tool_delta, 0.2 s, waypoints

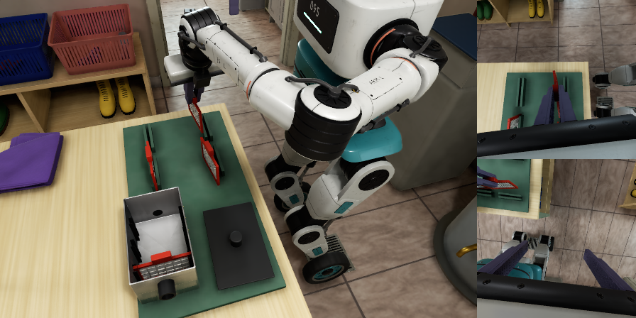R -27 395 935, 0 100 0, -25 0 97, 128. L -113 531 677, -18 90 39, 91 0 41, 11. Base. Camera 669, 0 75 66, 100 -1 0

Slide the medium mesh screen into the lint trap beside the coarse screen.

R500500500 L487480451507500486489 B500500500
